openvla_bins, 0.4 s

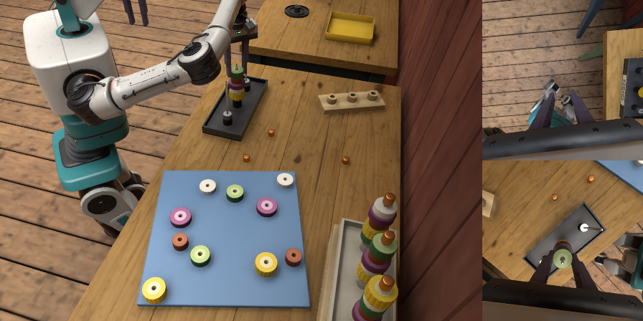R -15 -300 1251, 1 68 74, -93 27 -24, 43. L -362 -494 1321, 1 68 74, 97 16 -16, 40. Base. Camera 870, 0 -68 -73

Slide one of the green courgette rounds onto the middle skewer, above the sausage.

128 126 125 128 128 128 121 128 128 128 128 128 128 80 128 128 128
